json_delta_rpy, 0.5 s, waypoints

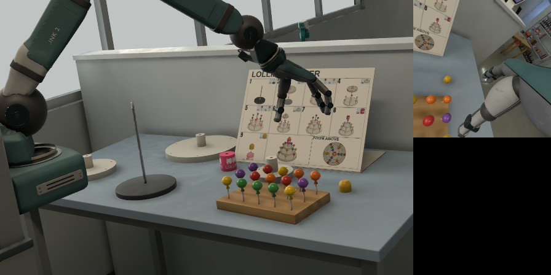R 577 -348 242, 0 -1 -100, 82 -57 0, 96, tips 15 -12 123, 21 106 124, 4 106 125. Base. Camera -597 -1211 598, 68 69 -26, 68 -72 -13

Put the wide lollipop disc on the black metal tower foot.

{"base": {"forward": 26.4, "left": 0.0, "turn_left": 0.0}}
